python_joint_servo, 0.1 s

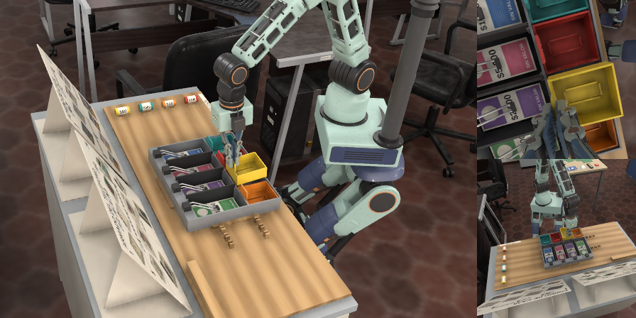R joints -38 22 -2 106 2 56 102, 380 265 118, -7 -3 -100, -91 -40 8, 4. Torso joints 289. Base. Camera 453 1570 1103, -6 -80 -60, -100 2 7
arm.servo_j([-0.666, 0.377, -0.036, 1.858, 0.036, 0.985, 1.772])
arm.gripper.move(0.004)
torso.move(0.289)
base.move(0.000, 0.000, 0.000)

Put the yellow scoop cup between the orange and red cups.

arm.servo_j([-0.665, 0.385, -0.036, 1.858, 0.037, 0.975, 1.771])
arm.gripper.move(0.000)
